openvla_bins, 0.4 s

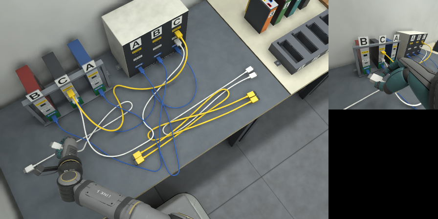R -331 119 979, -61 10 79, 32 -87 36, 6, tips 14 27 104, 13 53 105, 6 38 52. Base. Camera 1127, 0 -38 -92

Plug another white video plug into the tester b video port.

189 96 137 127 143 162 0 128 123 131 127 132 132 128 128 128 128 128 128
